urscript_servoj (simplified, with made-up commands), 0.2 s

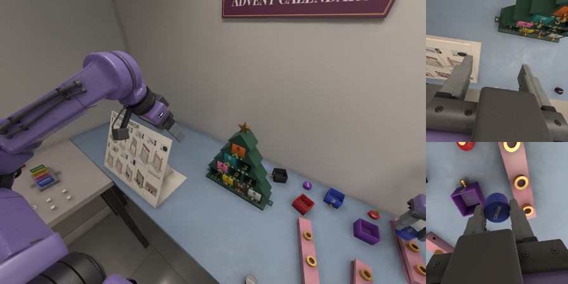R joints 131 55 33 80 -38 -88 53, 545 -451 964, -1 -1 -100, -31 -95 1, 39. L joints 155 77 63 120 -38 -110 64, 439 298 1200, 45 -12 -88, -25 -97 0, 72. Torso joints 740. Base. Camera 130 32 1468, 72 30 -62, 38 -93 0
right: servoj([2.2811, 0.9638, 0.5681, 1.3894, -0.6623, -1.5417, 0.9251])
right: rq_move(150)
left: servoj([2.6989, 1.3426, 1.1047, 2.0954, -0.6585, -1.9129, 1.1210])
left: rq_move(59)
set_torso([0.740])
set_base([0.000, 0.000, 0.0000])

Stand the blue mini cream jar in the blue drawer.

right: servoj([2.1515, 0.7617, 0.6278, 1.2616, -0.5697, -1.4864, 0.9661])
right: rq_move(160)
left: servoj([2.6985, 1.3431, 1.1047, 2.0952, -0.6586, -1.9123, 1.1201])
set_base([0.000, 0.000, -0.0003])
